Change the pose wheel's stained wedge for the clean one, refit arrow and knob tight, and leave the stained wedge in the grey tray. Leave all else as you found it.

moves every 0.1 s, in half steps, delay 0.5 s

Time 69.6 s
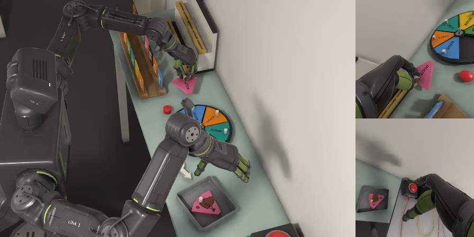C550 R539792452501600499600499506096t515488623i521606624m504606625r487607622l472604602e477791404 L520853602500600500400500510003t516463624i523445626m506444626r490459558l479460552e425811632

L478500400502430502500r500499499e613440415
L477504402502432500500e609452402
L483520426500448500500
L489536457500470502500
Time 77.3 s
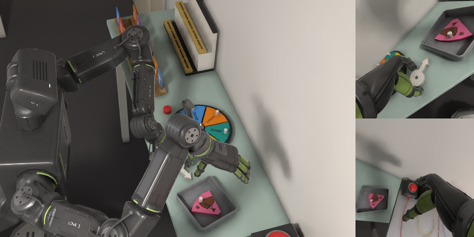C550 R539792452501600500600499506096t515488623i521606624m504606625r487607622l472604602e477791404 L513869514501600500401501485061t515491624i524415625m507415625r490460566l479461560e480799584

Lt500496500i500505500m500505500
Lt500501500i500505500m500499500
Li500505500m500499500
L496498501i500505500
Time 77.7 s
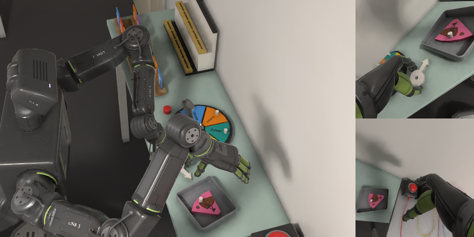C550 R539793452501600500600499506096t515488623i521606624m504606625r487607622l472604602e477791404 L513869514501600500401501485053t515486624i524418625m507419625r490460566l479461560e480799584

L496482501i500505500
L498458502t500498500i500501500m500501500
L501426506500496500500t501492499i500501499m500503499r500500499l500500499e482458507
L507412516500490500500t501487498i499503499m500505499r500500497l501500497e478452510
L524434547500470500500i499505499e479468516
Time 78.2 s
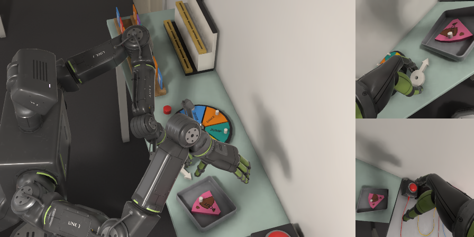C550 R539793452501600500600499506096t515488623i521606624m504606625r487607622l472604602e477791404 L513869514501600500401501485050t515486625i524422626m507422625r490460566l479461560e480799584

L541470579500450500500i499507499m500505499r500500497e484490521
L549490596500442500500t500491499r500500497l501500497e490504521
L551496599500440500500e493504517
L551498599502438500500r500500497
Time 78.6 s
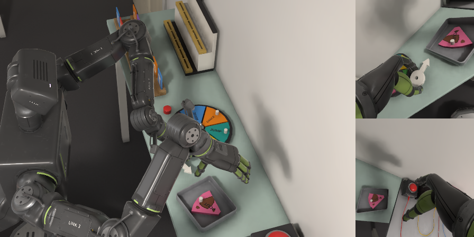C550 R539792452501600500600499506096t515488623i521606624m504606625r487607622l472604602e477791404 L514858515500600500401500483047t515485624i524423625m507423625r490460566l479461559e478794585

L548500592502442498500r500500497l500500498
L536510572502454498500
L524520549500468498500
L512516525500484500500t501490499r500499498l500499499
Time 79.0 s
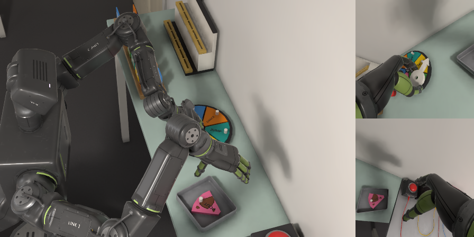C550 R539792452501600500600499506096t515488623i521606624m504606625r487607622l472604602e477791404 L523851532500600499414500449046t515484624i524423625m507423625r490460562l479461555e474790589

hold
L498498500
Lr499499499l500499499
hold
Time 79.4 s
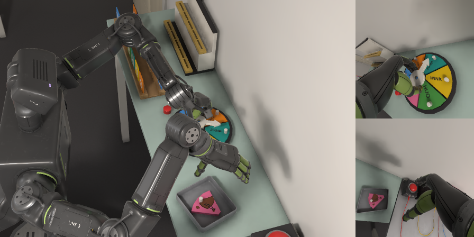C550 R539793452501600500600499506096t515488623i521606624m504606625r487607622l472604602e477791404 L533853549500600500440500420046t515484624i524424625m507423625r491460559l479461553e474793592

hold
L500508500r500499499l500499499
L500518500
L500522500
